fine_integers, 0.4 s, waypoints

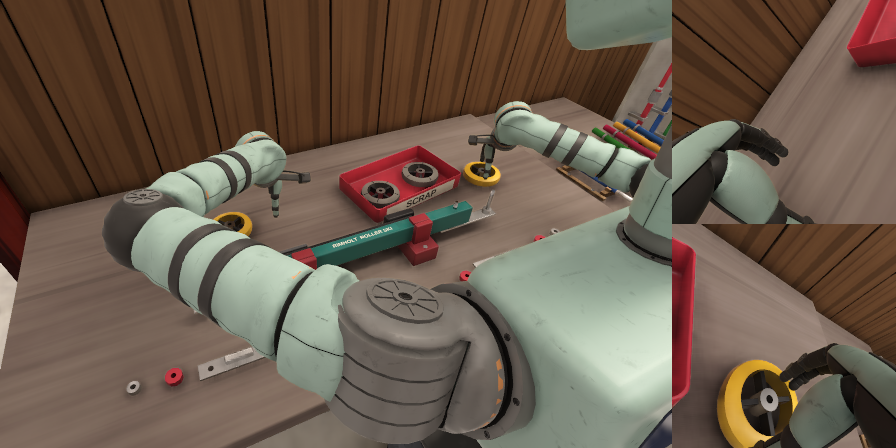R 577 -379 50, 0 0 -100, 79 -61 0, 68, tips 13 -1 104, 18 79 106, 3 80 105. L 626 183 80, 0 0 -100, -96 27 0, 69, tips 12 1 105, 18 -80 105, 4 -80 105. Base. Camera -55 344 636, 67 -31 -67, -41 -91 1
57666,-37930,5024,-28158,-13921,34,6822,1278,-126,10447,1783,7913,10570,342,7998,10543,62561,18310,8001,18961,-25022,16,6859,1216,129,10470,1806,-7964,10540,395,-8016,10533,0,0,0

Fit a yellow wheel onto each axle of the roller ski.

57638,-37910,5014,-28141,-13957,55,6826,1286,-109,10450,1787,7912,10569,346,7978,10543,63342,28595,6434,20199,-24020,55,6849,1228,206,10471,1812,-7970,10537,321,-8070,10531,17,-11,0
